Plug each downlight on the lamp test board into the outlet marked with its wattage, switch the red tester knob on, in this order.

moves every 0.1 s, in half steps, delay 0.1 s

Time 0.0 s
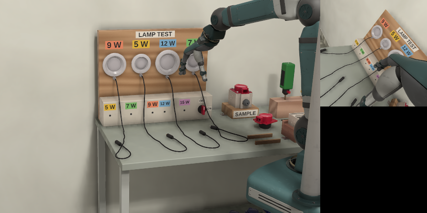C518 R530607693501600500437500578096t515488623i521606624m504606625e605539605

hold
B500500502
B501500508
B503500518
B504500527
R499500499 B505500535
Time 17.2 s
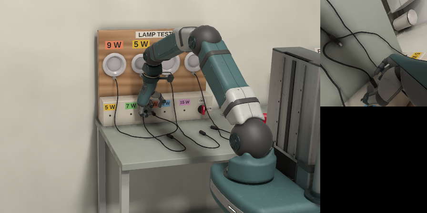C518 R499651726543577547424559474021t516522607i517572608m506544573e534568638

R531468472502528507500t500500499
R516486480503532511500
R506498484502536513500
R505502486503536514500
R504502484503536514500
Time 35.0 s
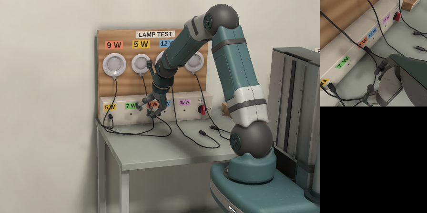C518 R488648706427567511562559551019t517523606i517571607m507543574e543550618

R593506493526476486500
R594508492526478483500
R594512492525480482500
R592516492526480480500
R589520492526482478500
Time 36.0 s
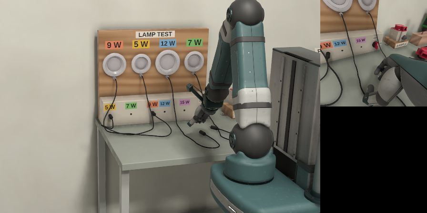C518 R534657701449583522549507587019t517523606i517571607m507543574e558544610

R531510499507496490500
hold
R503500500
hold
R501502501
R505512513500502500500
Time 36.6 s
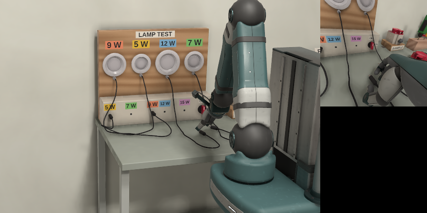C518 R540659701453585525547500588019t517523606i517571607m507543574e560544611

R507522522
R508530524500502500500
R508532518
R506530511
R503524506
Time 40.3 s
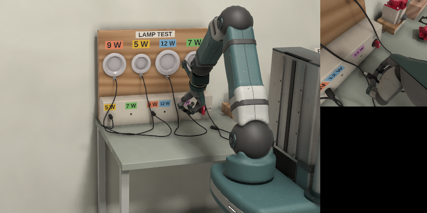C518 R522651723435575515571553546000t518537605i518559607m507545563e553552625

R445522504482526508500
R451530512485522508500
R467534518492512503500t503519488i505480486
R484528518
R495516512
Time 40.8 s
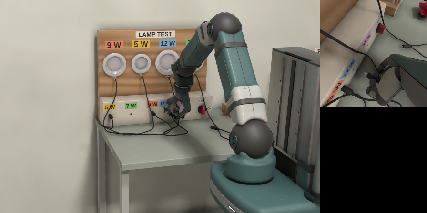C518 R510657725433572518574563523000t518537605i518559607m507545563e547558632

hold
hold
hold
hold
R496498507493496496500
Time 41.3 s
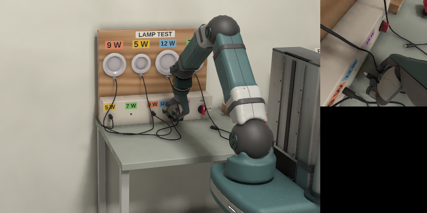C518 R509659727433572518574563523000t518537605i518559607m507545563e547560634

R494496516484490491500
R492498520480486490500
R494498519483488492500
R495498514488492495500
R495500512
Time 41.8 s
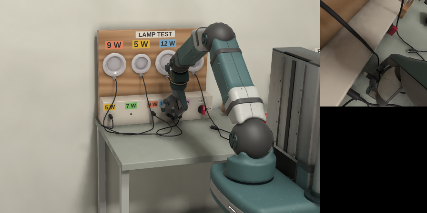C518 R508658730437578502576561521000t518537605i518559607m507545563e545566640

R496500510
R495500509
R496498510t503519489
R496498510
hold
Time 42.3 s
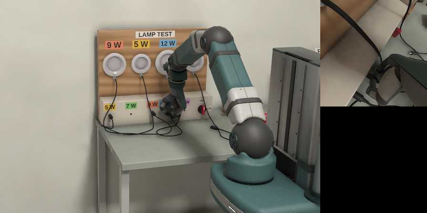C518 R507658732437578501576561521000t518537605i518559607m507545563e544569643

hold
hold
R497502506
R496502510
R495502512
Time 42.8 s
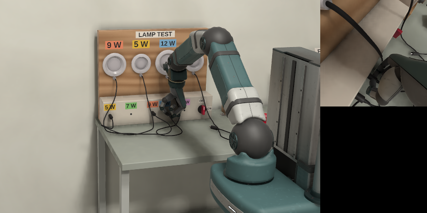C518 R507658733437578501576561521000t518537605i518558607m507545563e544570643

R495502512
R495500514
R494500516
R494500516t504520488i504480488
hold
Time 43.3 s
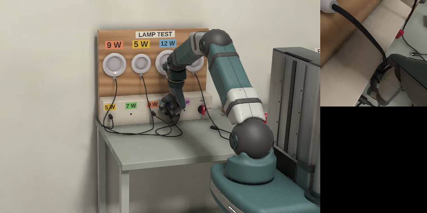C518 R506658734437578501576561521000t515537604i518559607m507545563e543571645

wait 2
R499502504
R503504494
R503504494
Rt504521487i504480487
hold
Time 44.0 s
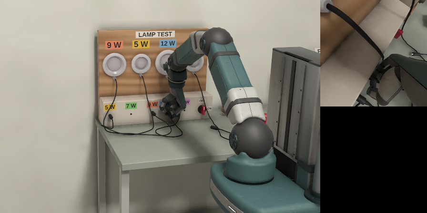C518 R507658734437578501576561521000t516537605i519558607m507545563e544570644

hold
Rt504519489i504482488m500499501
R500502500t502508497i501492494m500499505
R508494497t501495500i499505499m500499506
R517484491500502500500t501491502i499509500m500499508
R527474476500504500500t501489502i499510501m500498505
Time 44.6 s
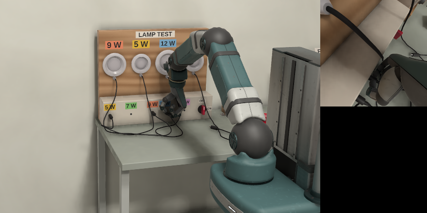C518 R508658734437578501576561521003t517534606i518560606m507544568e544570644

R535468465t500493501i499506501m500500505
R546470453506496500500
R554472450511486500500t500500499i500499500
R556476459518478498500i500499500
R554482476522474496500
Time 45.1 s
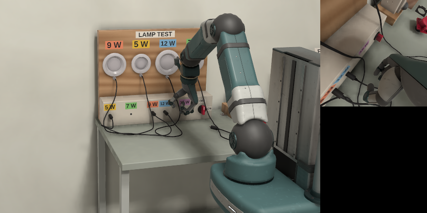C518 R519650723437578503575560529015t517526607i517568608m507544574e550558633

R552490485524472495500
R549494488524472492500
R549498491525472490500
R549502494525472488500
R546508494525474488500
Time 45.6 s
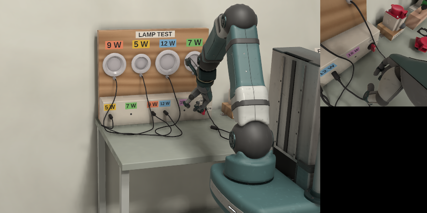C518 R531648720441580505568547556015t518526606i517567608m507544574e557550622

R545514492525476485500
R545518492525476482500
R546522491525476482500
R546528491523478481500
R546530491522480479500
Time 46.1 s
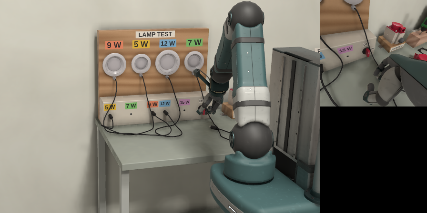C518 R544653718452587512556520581015t518526606i517567608m507544574e560547618

R541530491522482479500
R535526491518484481500
R521516495511492488500
hold
R501502499500500500500
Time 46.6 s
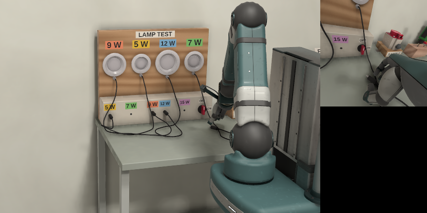C518 R552659716463591520546500589015t518526606i517567608m507544574e563548619

R500500500
R501502501
R506510511500502500500
R512522519
R512528522500502500500
R509530517500502500500
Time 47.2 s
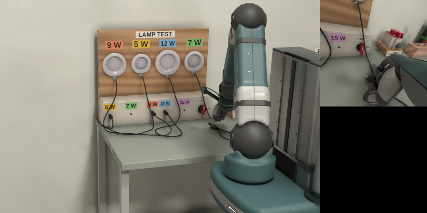C518 R554662718463591519547500588015t518526606i517567608m507544574e563549622

R506528508
R503524503
R503514500
hold
hold
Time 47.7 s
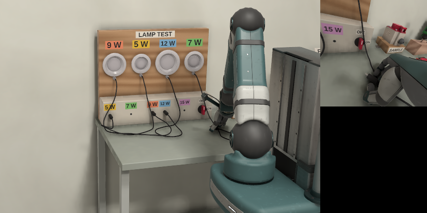C518 R555668721464591520548500588015t518526606i517567607m507544574e563553628

Ri500501501
Rt500505500i500496501
hold
Ri500495500
Rt500502500i500496500
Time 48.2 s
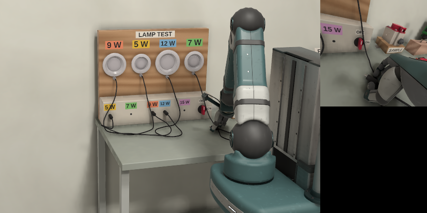C518 R555668721464591520548500588009t518530606i518564608m507544574e564553628

Rt500502500
Rt500502500i500498500
Rt500502498i501496498m500500499
Rt501508496i502490496m500500497
Rt501512494i502487493
